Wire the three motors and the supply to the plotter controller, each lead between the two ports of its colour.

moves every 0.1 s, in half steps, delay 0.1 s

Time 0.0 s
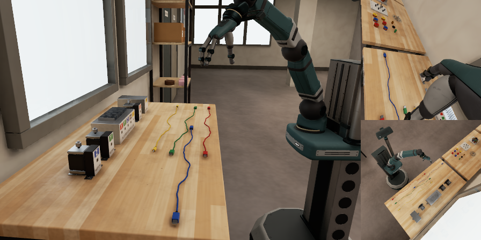C517 R532520486500600500417499444096t515488623i521606624m504606625e617513548

hold
Rm500498500
Ri498500500m500481499
Ri496500500m500456485
Ri495500500m501444462
Rm502457456
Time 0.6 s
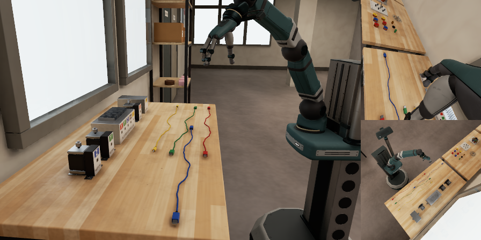C517 R532520486500600500417499444087t515488623i519605624m504574618e617513548

Ri498500500m502481467
Rm501495486
Rm501499493
Rt500501500i499499500m500500495
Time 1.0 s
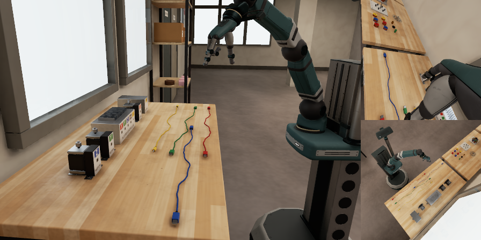C517 R532520486500600500417499444071t515488623i516605624m506544579e617513548

R513510490503492504500t500511501i499489501
R533524475504480510500t500514501
R558538459506470515500t500515501i500485501
R575552448509460521500t500513500i500487500
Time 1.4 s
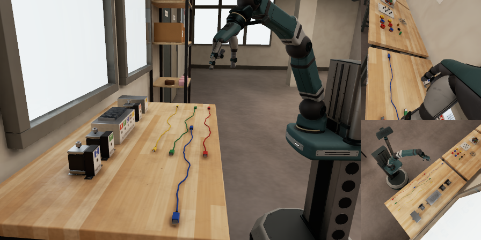C517 R536524482495600502423497437055t515499624i515595625m506544574e622509550

R584562439510454525500t500513500i500487500
R589566436510452525500t500513500i500488500
R593566435508452525500t500512500i500488500
R593566433508452527500t500510500i500488500
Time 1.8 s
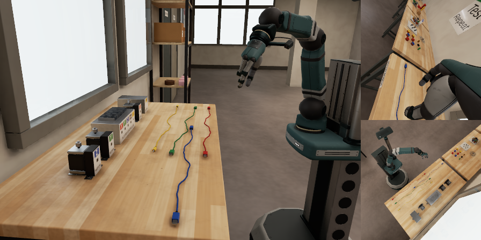C517 R551535471478598504446491416035t515512624i515581625m506544574e638502556

R593568433509450529500t500509500i500493500
R593568435507452529500t500508500i500495500
R595570435505452530500t500502500i500496500
R595570435505454530500i500499500
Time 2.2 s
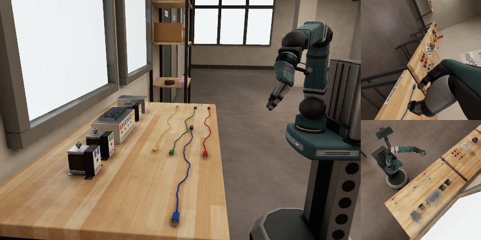C517 R571551456454589496487489402017t515525625i515570625m506544574e646499559

R595572435505454530500t501510497i502488497m500500499
R595570435503454532500t500501500i500499500m500500501
R591568437501456530500t501511498i501489498m500500499
R586566442500460528500t501517495i502483494m500500497
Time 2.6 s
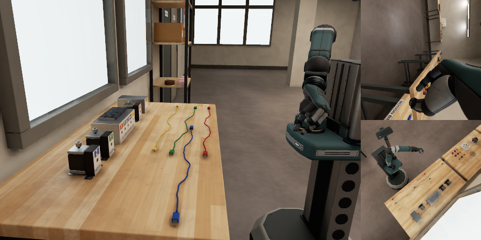C517 R590566442438576480523493403010t516529623i516563625m506544574e649499557

R577558450500466526500t499498501i499503501m500500501
R564548458499472522500m500500502
R544532471498482514500t499488503m500500502
R520514487
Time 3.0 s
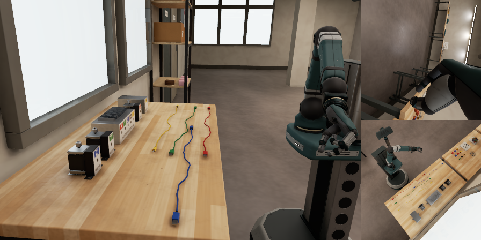C517 R603576433432565466544499410005t515532623i516561625m506544574e650501550

Ri500502500
hold
R502500500
B500500499
B500500495
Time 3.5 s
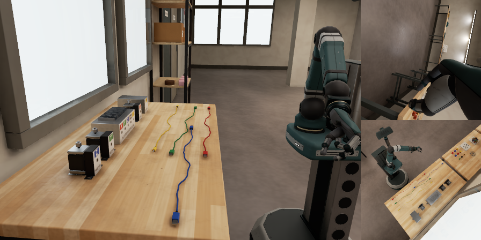C517 R606578431431563464547500412013t515527624i515566625m506544574e650501549

B500500489
B500500483
B500500478
B500500473
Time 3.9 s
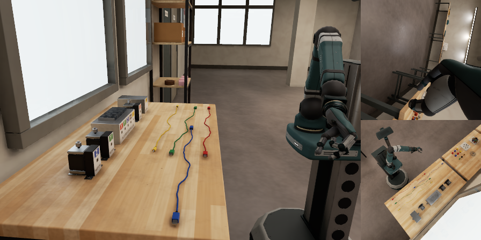C517 R602578433430563466544500410013t515527624i515566625m506544574e649501549

B500500468
R498500502 B500500463
B500500458
B500500454
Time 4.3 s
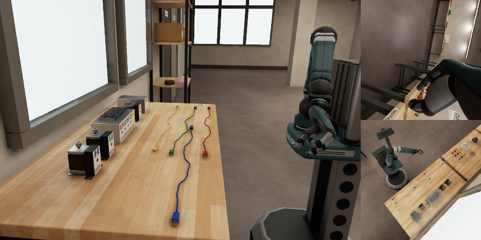C517 R589578440427563472535500406013t515527624i515566625m506544574e647501552

B500500449
B500500445
R498500501 B500500441
B500500437
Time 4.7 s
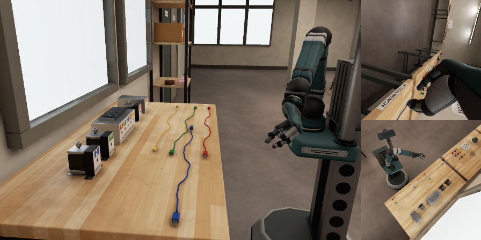C517 R569578455424563484521500402013t515527624i515566625m506544574e644501556

B500500434
B500500431
B500500427
B500500424
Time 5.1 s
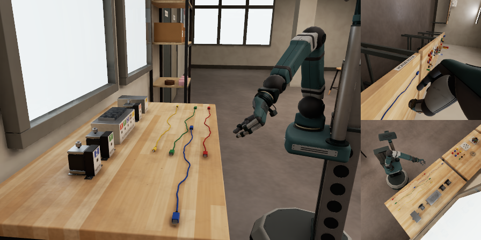C517 R547578478422563499501500400013t515527624i515566625m506544574e641501563

B500500421
B500500420
B500500418
B500500416
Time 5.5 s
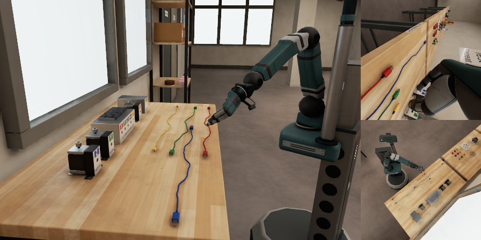C517 R528578511424563517478500403013t515527624i515566625m506544574e638501571

R500498503 B500500414
B500500414
B500500414
R500500500 B500500413
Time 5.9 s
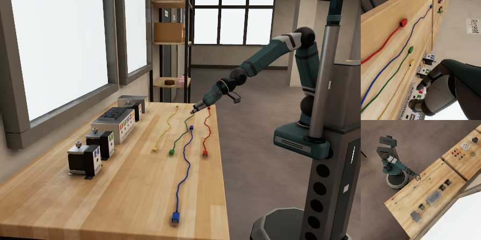C517 R516578550431563536454500411013t515527624i515566625m506544574e638501580

B500500413
B500500413
B500500415
B500500416
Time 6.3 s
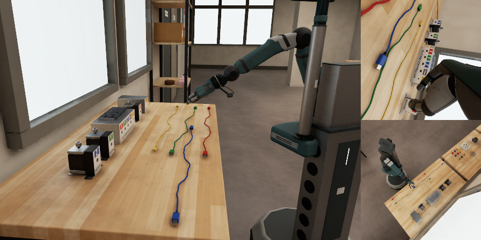C517 R515578592443563553432500427013t515527624i515566625m506544574e641501589

B500500417
B500500418
B500500421
B500500424
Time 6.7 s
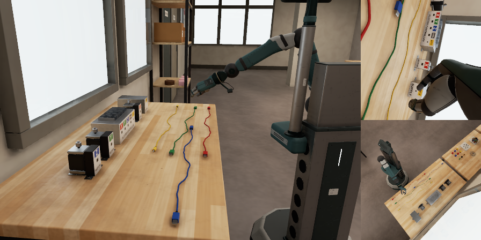C517 R524578631458563565416500446013t515527624i515566625m506544574e645501597

B500500426
B500500429
B500500432
B500500436
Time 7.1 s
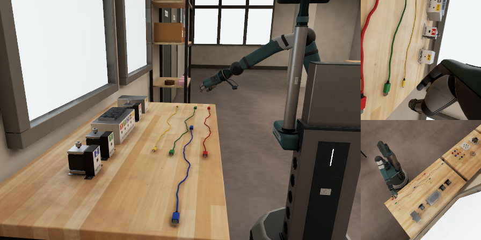C517 R540578663473563573406500466013t515527624i515566625m506544574e651501603

R500500500 B500500440
B500500444
B500500448
B500500453
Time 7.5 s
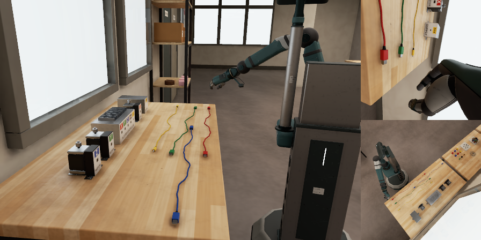C517 R558578686487563577401500484013t515527624i515566625m506544574e656501607

B500500457
B500500462
R499500498 B500500467
B500500472
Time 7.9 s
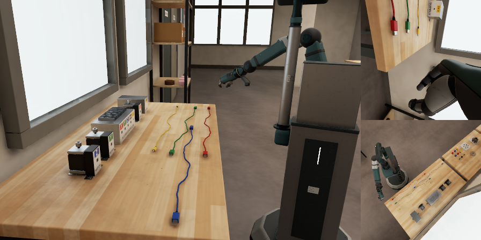C517 R574578701497563578400500497013t515527624i515566625m506544574e660501609

B500500477
B500500482
R499500498 B500500488
B500500493
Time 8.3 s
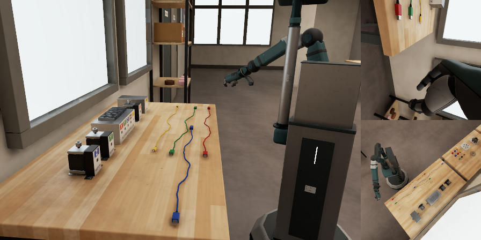C517 R583578707503563578400500504013t515527624i515566625m506544574e663501610

B499500497
B493500498
B485500497
R500498497 B476500494
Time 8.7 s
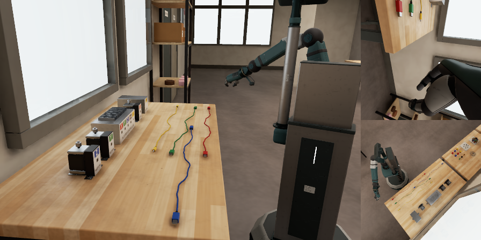C517 R584578708504563577400500505013t515527624i515566625m506544574e663501609

B467500492
B459500490
B452501488
B445501486
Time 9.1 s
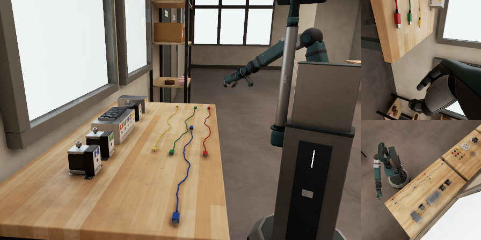C517 R580578698506563577400500507013t515527624i515566625m506544574e656501598

B440501486
B436501486
B433501484
B431501484
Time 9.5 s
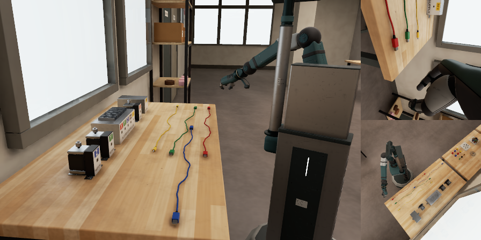C517 R572578681509563577401500512013t515527624i515566625m506544574e644501577

B430501483
B430501483
B432501483
B435501484
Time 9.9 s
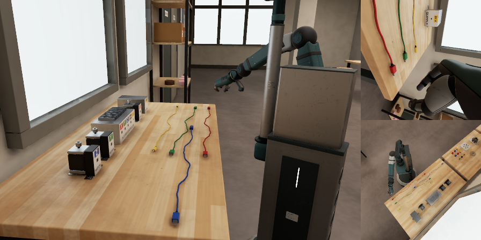C517 R561578660513563577401500517013t515527624i515566625m506544574e628501553

B439501486
B444501487
B450501488
B457501490
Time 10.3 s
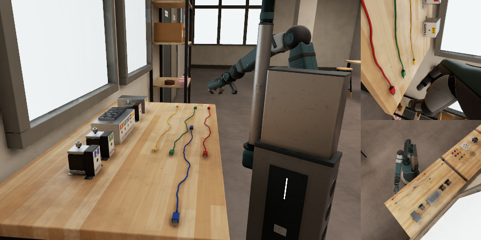C517 R552578644516563576402500521013t515527624i515566625m506544574e612501533

B465500493
B473500495
B481500495
B491500496
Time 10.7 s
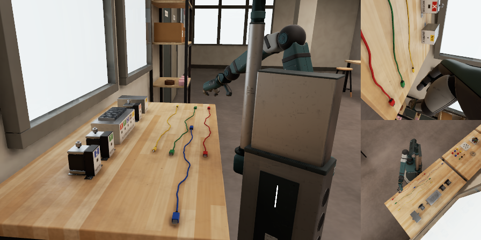C517 R544578632518563576403500524013t515527624i515566625m506544574e603501521

hold
hold
hold
hold
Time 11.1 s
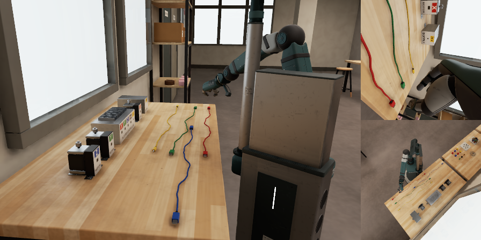C517 R544578631519563575403500525013t515527624i515566625m506544574e601501519

hold
hold
E508501
E528502
E557504
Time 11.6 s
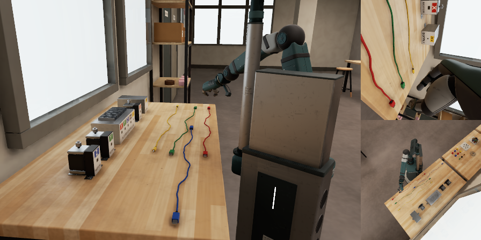C517 R544578631519563575403500525013t515527624i515566625m506544574e601501519

E590507
E618509
E640511
E653512
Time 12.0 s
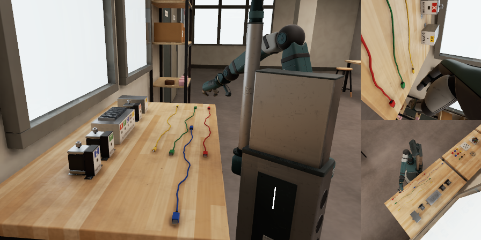C517 R544578631519563575403500525013t515527624i515566625m506544574e601501519

E657512
E650511
E633510
E609508
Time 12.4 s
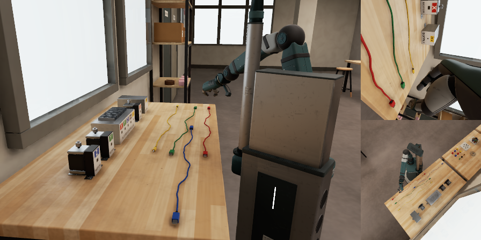C517 R544578631519563575403500525013t515527624i515566625m506544574e601501519

E577506
E544504
hold
hold
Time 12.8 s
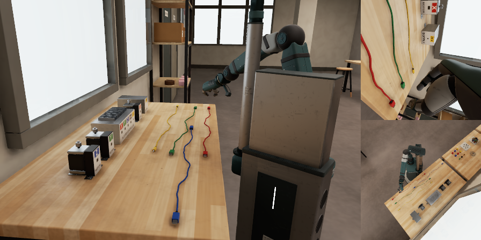C517 R544578631519563575403500525013t515527624i515566625m506544574e601501519

hold
hold
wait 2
R481504521503498499500
R459510543504496500500
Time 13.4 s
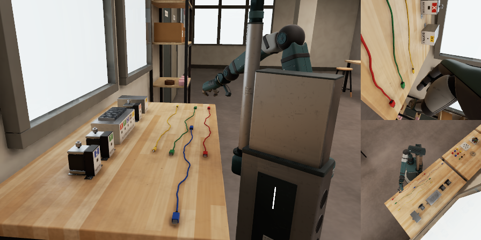C517 R544578631519563575403500525013t515527624i515566625m506544574e601501519

R437518565505494499500
R424520576508492498500
R415522583510492499500
R413522584510492499500
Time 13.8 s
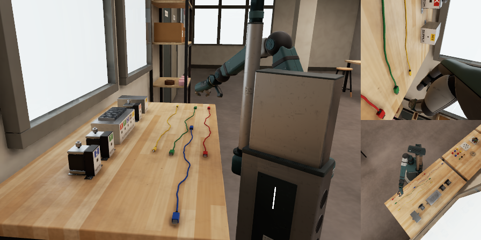C517 R531581644516560578402500521013t515527624i515566625m506544574e593508532

R412522585510492499500
R412520585510492499500
R413522584510494499500
R417522577509494501500
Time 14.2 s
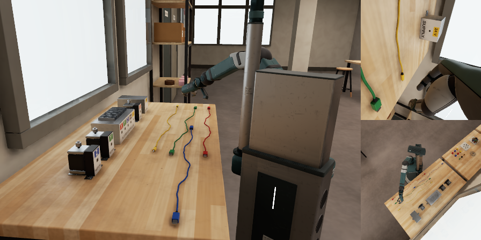C517 R513585663513555583401500515013t515527624i515566625m506544574e581525548

R432532562509494501500
R450540547
R472544525504498500500
R490542506
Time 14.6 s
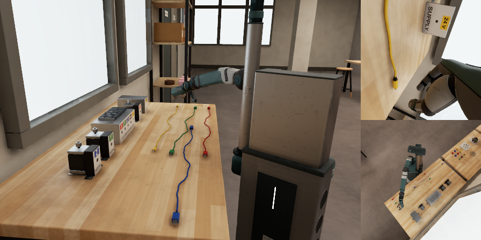C517 R499592678510551585401500512013t515527624i515566625m506544574e571548559

R497522498
R499506497
hold
hold
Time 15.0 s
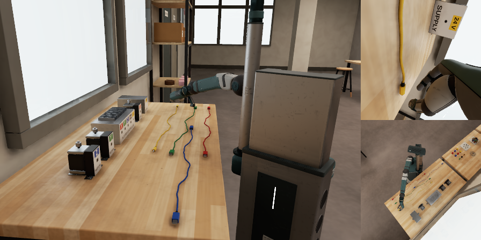C517 R497598679510550586401500511013t515527624i515566625m506544574e570552561

R502518492497500501500t500501500i500499500
R504534489495502501500t500505499i500495499m500500499
R503534490495502501500t500501500i500499500m500499500
R503528495t500505499i500495499m500500499
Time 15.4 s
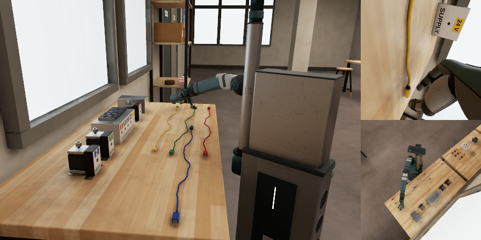C517 R498601677510552585401500512011t515528624i515565625m506544574e570552560

R501516498t500499500i500501500m500500501
hold
Rt500498501
Rt500503501i500497501
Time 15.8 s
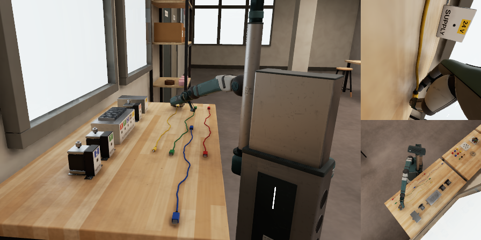C517 R498605677510553584401500512009t515530624i516564625m506543574e570552561

hold
Rt500505500i500496500
Rt500506500i501493500
Rt500505500
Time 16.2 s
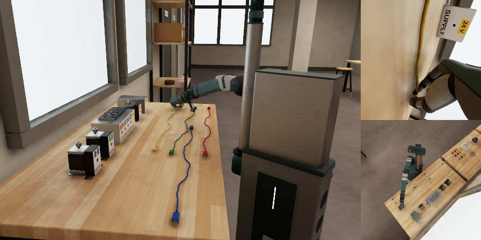C517 R498605677510553584401500512005t515532625i516561626m506543574e570552561

Rt500505500i500496500
Rt500504498i500495498m500500499
Rt501509497i501490496m500500497
Rt502514495i503485494
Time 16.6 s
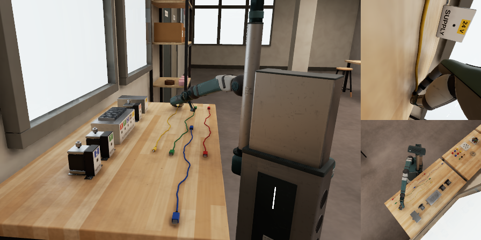C517 R498605677510553584401500512001t515535625i516559626m506543574e570552561

Rm500500497
Rt501515495m500500497
Ri502486495m500500497
Rm500500497
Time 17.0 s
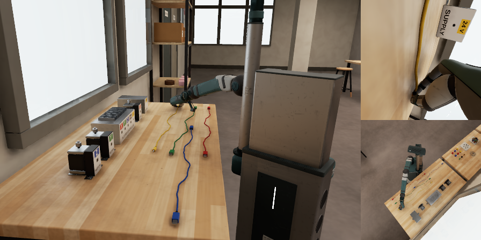C517 R498605677510553584401500512000t515536624i517557626m506544571e570552561

Rt502514495m500500497
hold
Rt502511496i502489496m500500498
Rt501503499i501496499m500500501
Rt500499500i500501500
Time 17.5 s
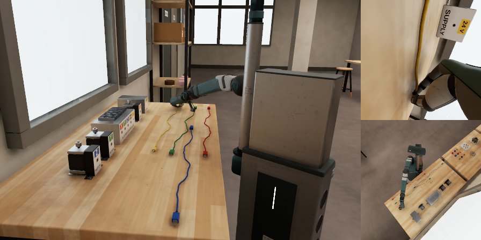C517 R498605677510553584401500512000t515536624i516557626m506544567e570552561

Rt500497500i500503500
Rt500495500i499505500
Rt500491500i499509499m500500502
Rt500493500
Rt500496500i499504500m500500502
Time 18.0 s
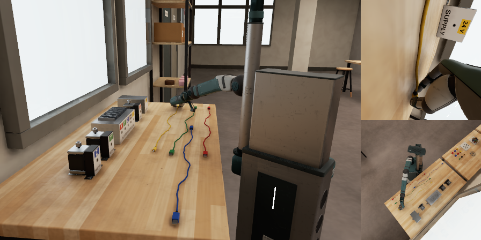C517 R498605677510553584401500512008t515530624i516563626m506544569e570552561

Rm500500502
Rm500500502
R500496500m500500502
R500480500m500500502
R501464498m500500502
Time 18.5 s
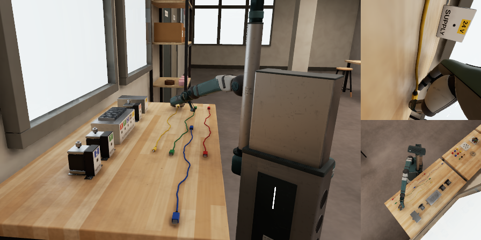C517 R498605677510553584401500512014t515526624i515567626m507544572e570552561

R504460498m500500502
R505468499
R504482500
hold
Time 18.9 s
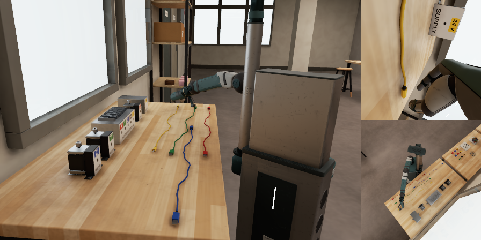C517 R499598676510553584401500512014t515526624i515567626m507543574e571549560

hold
hold
R503520499496502500500t501503499i501496499
R504538500492504502500t501507499i501491498m500500498
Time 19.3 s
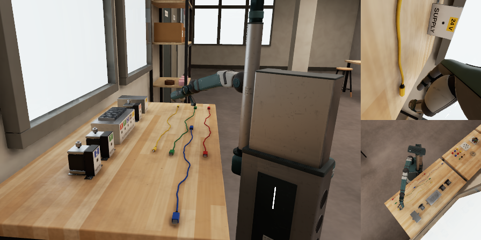C517 R499597677510553584401500513014t515526624i515567626m507543574e571548559

R503538502t501503500i501496499m499500500
R502530501497500501500t501506499i501494499m500500498
R501516498498500499500t499498501i499504501m500500501
Rt500498501i499504501m500500501
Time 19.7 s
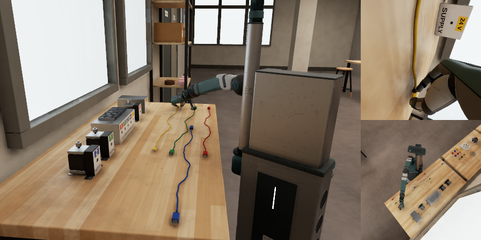C517 R499604677511556582401499514006t515531624i516562625m506543573e571552561

Ri499505501
R500498500t500504500i500496500
Rt500506500i500495500
Rt500506500
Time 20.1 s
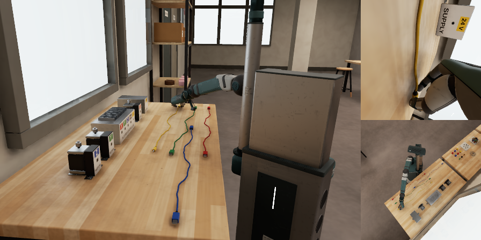C517 R499605677512556582401500514007t515531624i515563625m506543574e570552561

Rt500505500i501495500
Rt500501500i501495500
Rt500503499i501496499
Rt501509497i501492497m500500498
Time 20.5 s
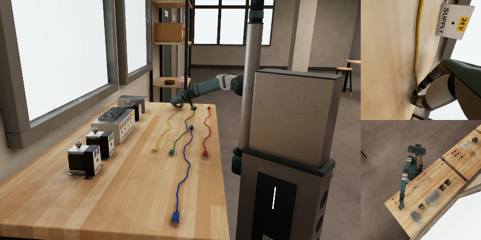C517 R499605677512556582401500514002t515534625i516559626m506543574e570552561

Rt502515495i502488495m500500497
Rm500500497
Rt501515495i502487495m500500497
Rt501514495m500500497
